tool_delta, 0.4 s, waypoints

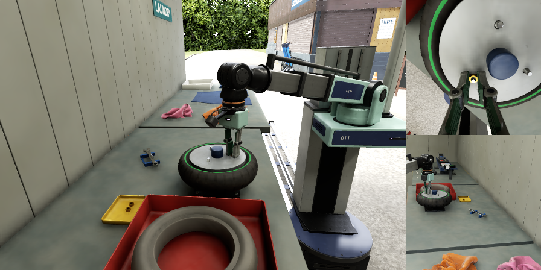R 82 306 649, 0 100 0, -73 0 68, 12. Base. Camera 429, -1 36 93, 100 3 0

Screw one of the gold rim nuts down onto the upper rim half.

R500500500500500618488 B500500500
